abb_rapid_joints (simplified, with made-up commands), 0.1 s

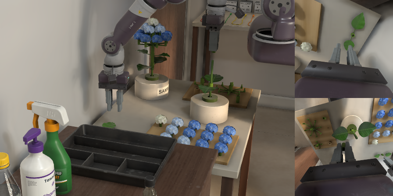R joints -34 12 27 126 -2 16 37, 281 -41 979, 0 -1 -100, 0 100 -1, 13. L joints 7 64 28 48 1 40 -90, 554 248 815, -2 -2 -100, 99 15 -2, 24. Torso joints 776. Base. Camera 1 1646 1446, 28 -89 -37, -95 -31 2
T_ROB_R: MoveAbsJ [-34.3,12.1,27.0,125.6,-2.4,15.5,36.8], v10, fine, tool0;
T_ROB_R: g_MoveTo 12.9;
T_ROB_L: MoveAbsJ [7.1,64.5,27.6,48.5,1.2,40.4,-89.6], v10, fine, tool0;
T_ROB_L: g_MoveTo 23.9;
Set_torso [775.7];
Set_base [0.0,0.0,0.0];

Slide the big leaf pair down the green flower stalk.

T_ROB_R: MoveAbsJ [-36.3,12.2,26.6,125.1,-0.1,16.4,36.5], v100, fine, tool0;
T_ROB_R: g_MoveTo 0.0;
T_ROB_L: MoveAbsJ [9.0,76.7,20.3,37.9,0.6,44.9,-96.9], v500, fine, tool0;
Set_base [0.1,-0.1,0.0];
